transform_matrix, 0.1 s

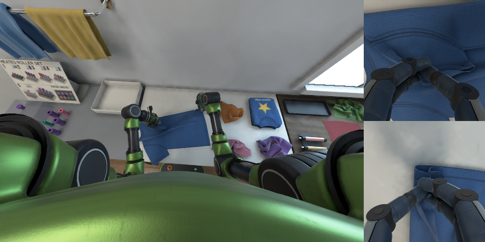R 540 -107 824, 0 0 -100, -89 -45 0, 0, tips 0 -5 146, 12 1 145, -12 6 148. L 387 195 848, 9 0 -100, 8 -100 1, 0, tips 0 3 146, 12 -1 145, -12 -9 148. Base. Head 3 66. Camera 92 3 1600, 41 2 -91, 5 -100 0
right matrix: 0.447 -0.895 0.000 0.540 -0.895 -0.447 -0.003 -0.107 0.003 0.001 -1.000 0.824; gripper: 0.000; thumb: 0.000 -0.005 0.146; index: 0.012 0.001 0.145; middle: -0.012 0.006 0.148
left matrix: 0.993 0.076 0.088 0.387 0.076 -0.997 0.001 0.195 0.088 0.005 -0.996 0.848; gripper: 0.000; thumb: 0.000 0.003 0.146; index: 0.012 -0.001 0.145; middle: -0.012 -0.009 0.148
base: 0.000 0.000 0.000
head: 0.049 1.151

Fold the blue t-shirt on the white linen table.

right matrix: 0.462 -0.887 0.008 0.543 -0.887 -0.462 -0.002 -0.111 0.006 -0.006 -1.000 0.833; thumb: 0.000 0.021 0.130; index: 0.012 -0.014 0.136; middle: -0.012 -0.018 0.135
left matrix: 0.986 0.075 0.148 0.398 0.077 -0.997 -0.005 0.200 0.148 0.016 -0.989 0.873; thumb: 0.000 -0.024 0.130; index: 0.012 0.015 0.136; middle: -0.012 0.016 0.136
